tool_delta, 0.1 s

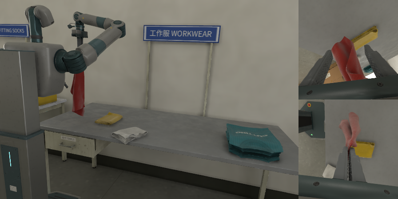R -528 19 1606, 0 100 0, 36 0 93, 4. L -736 327 1738, 68 71 -20, 54 -30 79, 79. Base. Camera 1375, 1 22 98, 100 -5 0

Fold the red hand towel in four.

R498498482500500492496 L500500500 B500500500
